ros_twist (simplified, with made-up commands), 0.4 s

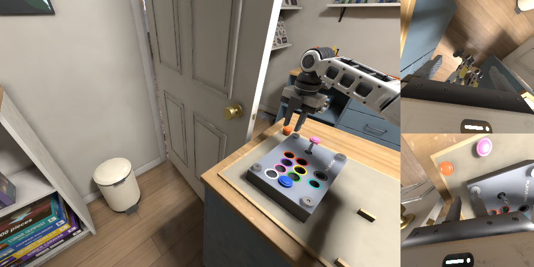R 472 -488 98, 0 0 -100, -97 -25 0, 29. L 250 359 195, 0 0 -100, 71 -70 0, 110. Base. Camera 122 -29 417, 76 -27 -59, -34 -94 0

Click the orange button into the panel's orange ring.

right_twist: {linear: {x: 0.114, y: -0.112, z: -0.036}, angular: {x: 0.00, y: 0.00, z: 0.26}}
right_gripper: {position: 0.029}
left_twist: {linear: {x: 0.000, y: 0.000, z: 0.000}, angular: {x: 0.00, y: 0.00, z: 0.00}}
left_gripper: {position: 0.110}
cmd_vel: {linear: {x: 0.000, y: 0.000}, angular: {z: 0.000}}
